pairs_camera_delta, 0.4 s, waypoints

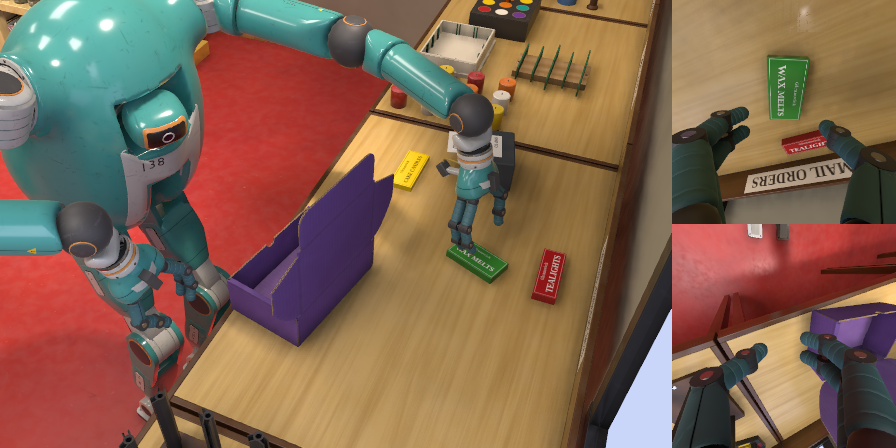R -255 128 1053, 30 52 80, 49 -80 33, 36, tips 0 -27 145, 12 26 147, -12 25 146. L 268 14 1224, 20 82 54, 72 -49 49, 77, tips 0 48 145, 12 -46 147, -12 -47 146. Base. Camera 933, -1 -73 -68

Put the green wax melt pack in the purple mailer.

R: position x=+0 y=+0 z=+0 rotation rx=+0.1 ry=-0.1 rz=+0.0 grip=+1 thumb thumb_x=+0 thumb_y=+0 thumb_z=+0 index index_x=+0 index_y=+0 index_z=+0 middle middle_x=+0 middle_y=+0 middle_z=+0 | L: position x=+1 y=+32 z=+35 rotation rx=-0.8 ry=-0.7 rz=+0.0 grip=-15 thumb thumb_x=+0 thumb_y=-12 thumb_z=+0 index index_x=+0 index_y=+10 index_z=+0 middle middle_x=+0 middle_y=+10 middle_z=+0 | base forward=+0 left=+0 turn_left=+0.0
